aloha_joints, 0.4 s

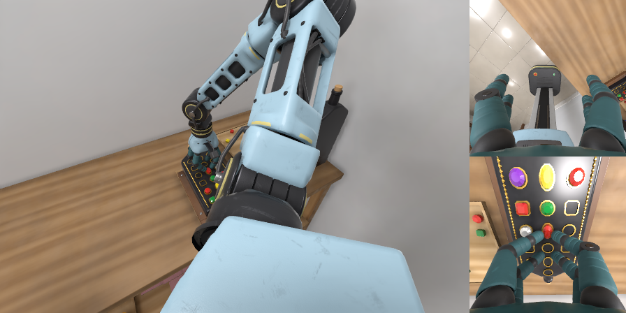R joints 17 133 -57 124 -67 41 134, 264 -509 83, 4 -4 -100, 74 68 0, 10, tips 19 -13 131, 19 13 131, -19 13 131, -19 -13 131. L joints 127 3 -99 68 -54 98 -26, 445 -37 347, 0 0 -100, 0 -100 0, 112, tips 19 66 131, 19 -66 131, -19 -66 131, -19 66 131. Torso joints 601. Base. Head -77 44. Camera 70 -82 565, 15 -70 -70, -98 -22 0
[2.212, 0.057, -1.731, 1.185, -0.935, 1.709, -0.450, 1.00, 0.019, 0.066, 0.131, 0.019, -0.066, 0.131, -0.019, -0.066, 0.131, -0.019, 0.066, 0.131, 0.291, 2.317, -0.992, 2.160, -1.177, 0.722, 2.347, 0.09, 0.019, -0.013, 0.131, 0.019, 0.013, 0.131, -0.019, 0.013, 0.131, -0.019, -0.013, 0.131, 0.601, 0.000, 0.000, 0.000, -1.351, 0.775]

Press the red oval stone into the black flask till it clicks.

[2.212, 0.057, -1.730, 1.186, -0.935, 1.708, -0.450, 1.00, 0.019, 0.066, 0.131, 0.019, -0.066, 0.131, -0.019, -0.066, 0.131, -0.019, 0.066, 0.131, 0.298, 2.322, -0.990, 2.160, -1.168, 0.731, 2.340, 0.00, 0.019, -0.006, 0.131, 0.019, 0.004, 0.131, -0.019, 0.007, 0.131, -0.019, -0.006, 0.131, 0.601, 0.000, 0.000, 0.000, -1.349, 0.776]
